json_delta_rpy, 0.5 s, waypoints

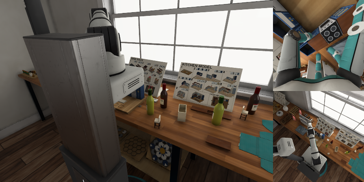R 488 496 108, -5 2 -100, 3 100 1, 66, tips 0 -41 147, 112 -36 130, 24 33 147, -24 33 146, -111 -36 131. Base. Camera -320 -431 614, 71 55 -45, 59 -81 -6

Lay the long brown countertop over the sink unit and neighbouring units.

{"arm": {"position": {"x": 1.3, "y": -8.1, "z": 107.5}, "rotation": {"roll": 0.0, "pitch": -0.1, "yaw": -1.0}, "grip": 0.43, "thumb": {"thumb_x": 0.0, "thumb_y": -0.4, "thumb_z": 0.0}, "index": {"index_x": 2.3, "index_y": -0.6, "index_z": -2.1}, "middle": {"middle_x": 1.0, "middle_y": 1.0, "middle_z": 0.0}, "ring": {"ring_x": -0.6, "ring_y": 0.4, "ring_z": 0.0}, "little": {"little_x": -3.0, "little_y": -1.0, "little_z": -3.0}}, "base": {"forward": -0.1, "left": -0.2, "turn_left": 0.0}}
